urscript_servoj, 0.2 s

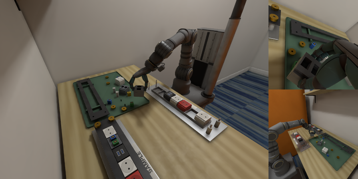R joints -15 5 6 92 -32 58 73, 516 104 109, 11 13 -98, 80 -60 1, 47, tips 12 10 104, 18 69 105, 4 69 105. Torso joints 356. Base. Camera 790 554 453, -40 -73 -55, -87 50 -3
servoj([-0.2679, 0.0810, 0.1052, 1.6096, -0.5592, 1.0163, 1.2675])
rq_move(108)
set_thumb([0.012, 0.010, 0.104])
set_index([0.018, 0.069, 0.105])
set_middle([0.004, 0.069, 0.105])
set_torso([0.356])
set_base([0.000, 0.000, 0.0000])

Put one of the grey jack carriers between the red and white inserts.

servoj([-0.3340, -0.0333, 0.1743, 1.7358, -0.5195, 0.9826, 1.2220])
rq_move(153)
set_thumb([0.014, 0.032, 0.100])
set_index([0.017, 0.054, 0.103])
set_middle([0.003, 0.062, 0.103])
set_base([0.000, 0.000, -0.0001])
